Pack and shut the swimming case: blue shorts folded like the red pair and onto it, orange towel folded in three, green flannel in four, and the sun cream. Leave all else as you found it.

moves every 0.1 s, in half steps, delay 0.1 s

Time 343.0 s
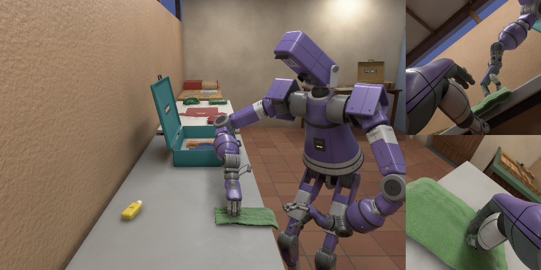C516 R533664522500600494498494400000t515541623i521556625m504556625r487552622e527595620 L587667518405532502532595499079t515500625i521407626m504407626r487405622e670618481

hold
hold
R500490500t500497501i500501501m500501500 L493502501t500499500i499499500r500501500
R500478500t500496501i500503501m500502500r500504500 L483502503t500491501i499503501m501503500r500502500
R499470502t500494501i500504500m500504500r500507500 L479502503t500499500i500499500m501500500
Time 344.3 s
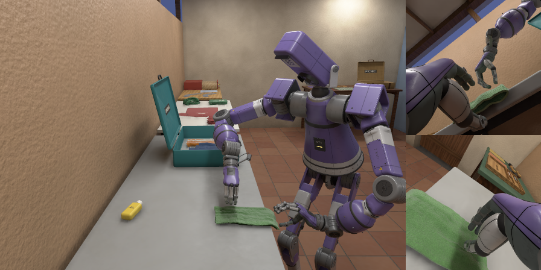C516 R530650527499600491489491401021t515529624i521565625m504565625r487565622e526589627 L577668519405532502531595499066t515492625i521410625m504412625r487411622e664620483

R477480524496510500500t500497500m500503500r500503500 L487500500t500501500m500502500r500502500
R479482525496510500500t500497500i500503500r500503500 L487500500t500498500i500502500
R478482527496512500500t500497500m500503500r500503500 L488502501t501492500i500504500m500503500r500502500
R476482526496512500500t500497500i500503500m500503500r500503500 L488502501t500499500i500501500m500501500
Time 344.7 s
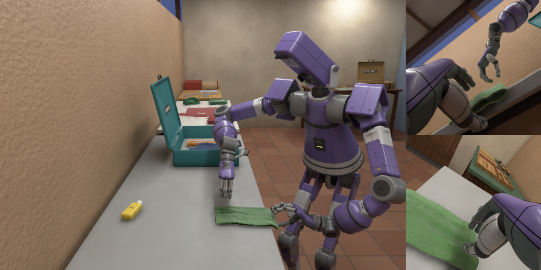C516 R525646531498599488482488402027t515526624i521568625m504568625r487568622e527585634 L574668519405532502532595499065t515492625i521413625m504413625r487413622e662621484

R476482526495514502500t500497500i500503500r500503500 L487502500t500491499i500507500m500505499r500503500
R477484524495514502500t500496500i500504500m500503500r500503500 L487500500t500502500i500502500m500502500r500502500
R476486526496514503500 L488500501t500494500i500503500m500502500r500503500
R475486528496516503500t500496500i500504500m500504500r500504500 L488500501t500503500m500501500
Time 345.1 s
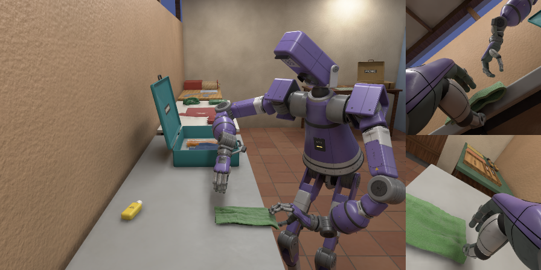C516 R520642537495599484471484406035t515522624i521572625m504572625r487573622e529581640 L571668519405532502532595499054t515486624i521418625m504417625r487416622e661621485

R476488526496516500500r500503500 L488502501t499500500i500502500m500503500r500502500
R476490526496516500500t500495500i500504500m500505500r500505500 L489502499t500498500i500502500m500501500r500503500
R477492524495514502500 L491500500t500490499i500505500m500502500
R486496515496510503500 Lt500498500i500501500
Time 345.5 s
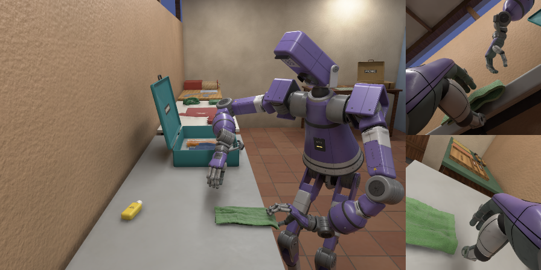C516 R514640543493598482460480410044t515517624i521576625m504577625r487577622e531577645 L569668519405532502532595499050t515485624i521420625m504419625r487419622e659622485

Lt500503500
hold
R500500500
Lt500498500i500503500m500503500r500503500
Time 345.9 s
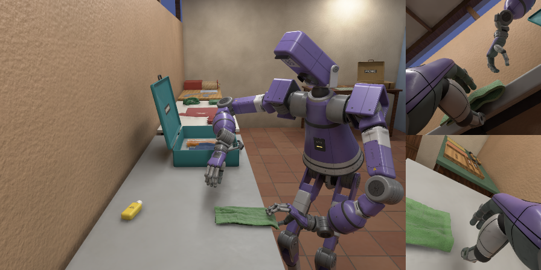C516 R513639544491598481458479412047t515516624i521577625m504578625r487578622e532576647 L569668519405532502532595499049t515485624i521421625m504420625r487420622e659622485

Lt500496500i500502500m500501500
L498500499t501486498i500507499m500503499r500503500
Lt500498500i500501500m500501500
Lt501490498i500507499m500505499r500506500
Lt499502501i500501501m500502501r500503500
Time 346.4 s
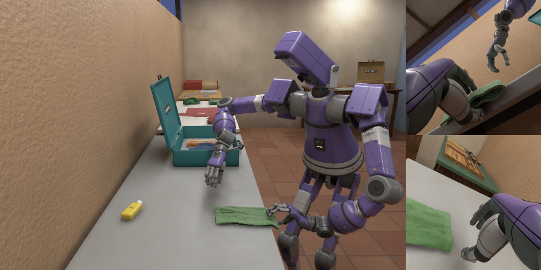C516 R513639544491598481458479412047t515516624i521577625m504578625r487578622e532576647 L569668519405532502532595499038t515477624i521425625m504422625r487423622e659622485

Li500502501m500504501r500503500
Lt500498500i500502500m500501500r500504500
Lt500499500m500502500r500503500
Lt500501500m500502500r500504500
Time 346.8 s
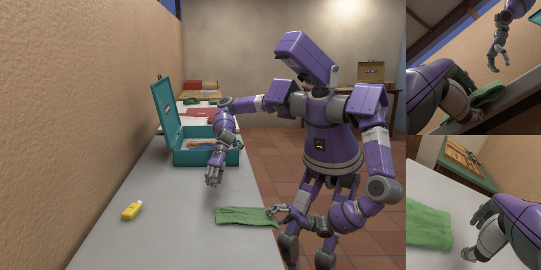C516 R513639544491598481458479412047t515516624i521577625m504578625r487578622e532576647 L568668519405532502532595499034t515477624i521428626m504426625r487428622e659622485

Lt501491498i500507499m500504499r500504500
Lt500499500i500501500m500502500r500501500
Lt500496500i500501500m500501500r500502500
Lt500490498i500505499m500504500r500503500
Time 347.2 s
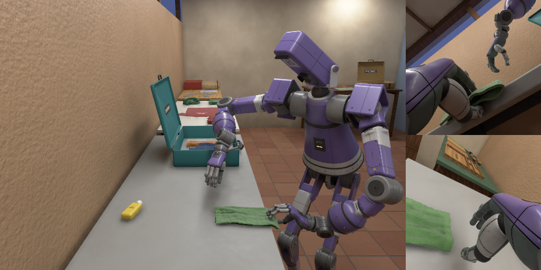C516 R513639544491598481458479412047t515516624i521577625m504578625r487578622e532576647 L568668519405532502532595499024t516471623i521434625m504430625r487432622e659622485

Lt499499501i500502501r500502500
L500498500m500504500
Lt500497500i500502500r500503500
Lt502484495i500509497m500504499r500504500
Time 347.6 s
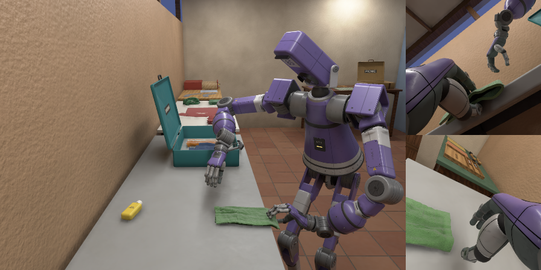C516 R513639544491598481458479412047t515516624i521577625m504578625r487578622e532576647 L568668519405532502532595499020t515469624i521435626m504433625r487434622e659622485

Lt500499500i500503500m500502500
Lt500502500m499500500r500503500
Lt501493498i500505499m500502500r500503500
Lt502478491i500513495m500506498
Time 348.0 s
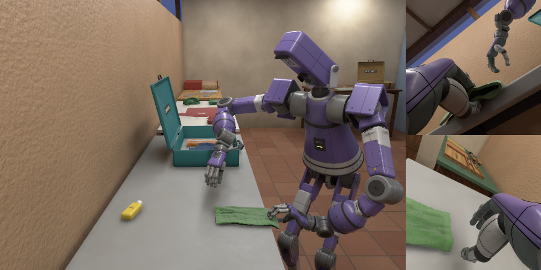C516 R513639544491598481458479412047t515516624i521577625m504578625r487578622e532576647 L568668519405532502532595499012t515464623i521439625m504436625r487438622e659622485

Lt503477490i500514494m500508497
Lt502480491i499514495m500506498r500502500
Lt502480491m500505498
L497500501
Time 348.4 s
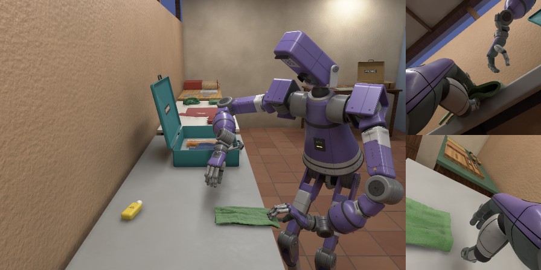C516 R513639544491598481458479412047t515516624i521577625m504578625r487578622e532576647 L568668519405532502532595499002t516457621i521441624m504440624r487441622e659622485

Lt503479490i499516494m500506498r500502500
hold
hold
Lt503479490i500517494m501507498r500502499
hold
hold
Lt503477489i500518493m500507497r500502500
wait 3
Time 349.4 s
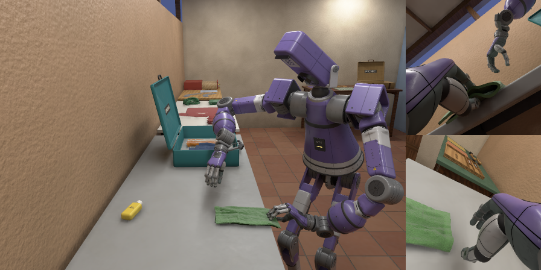C516 R513639544491598481458479412047t515516624i521577625m504578625r487578622e532576647 L568668519405532502532595499001t516457622i522441625m504441624r487444622e659622485

R497498514500502500500 L500492500500500496500
R497496530500506500500 L499482502500500491500
R496494536500508500500 L497476501500500491500
R493492537501508498500 L497474501500500491500r500501500
